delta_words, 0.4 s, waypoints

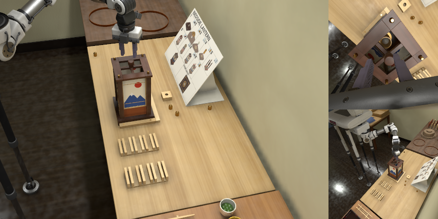R -124 962 1308, 2 100 -1, 96 -3 -27, 42. Base. Camera 1275, 2 70 71, 100 -2 0

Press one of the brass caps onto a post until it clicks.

R left 65 up 30 away 117 ccw 15 close 2 B500500500
